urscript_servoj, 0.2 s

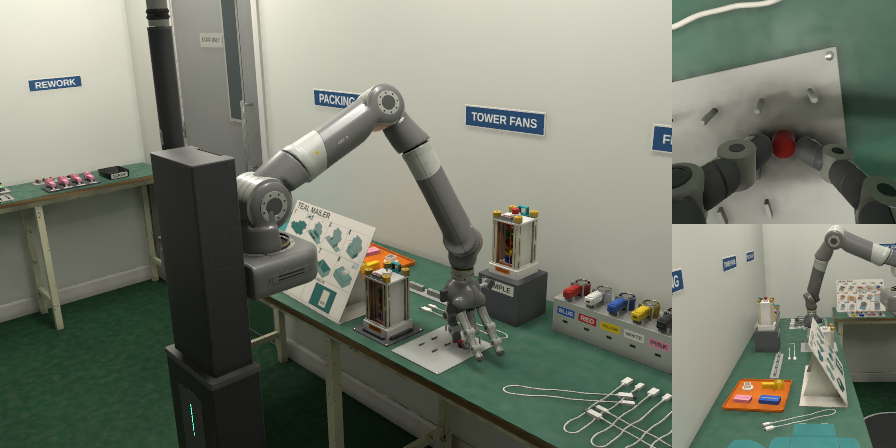R joints 1 59 -24 105 41 32 36, 535 -190 29, 0 0 -100, -25 -97 0, 17, tips 0 -21 176, 30 125 157, 0 19 178, -30 123 158. Torso joints 865. Base. Camera -709 -1259 881, 59 75 -31, 78 -63 -4
servoj([0.0238, 1.0240, -0.4258, 1.8312, 0.7141, 0.5562, 0.6311])
rq_move(227)
set_thumb([0.000, -0.021, 0.176])
set_index([0.030, 0.125, 0.157])
set_middle([0.000, 0.019, 0.178])
set_ring([-0.030, 0.123, 0.158])
set_torso([0.865])
set_base([0.000, 0.000, 0.0000])

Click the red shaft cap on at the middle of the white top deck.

rq_move(254)
set_thumb([0.000, -0.019, 0.175])
set_middle([0.000, 0.013, 0.177])
set_ring([-0.030, 0.125, 0.157])
set_base([0.000, 0.000, -0.0003])
